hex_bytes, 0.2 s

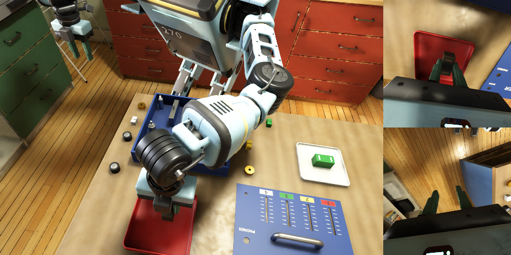R -372 471 731, 1 100 0, 96 -1 -27, 42. L -40 529 215, -1 100 1, 98 1 -18, 25. Base. Camera 1420, 2 76 65, 100 -2 0

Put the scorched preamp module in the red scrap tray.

8008008008008008009DF8018018C5800800800FF1800800800
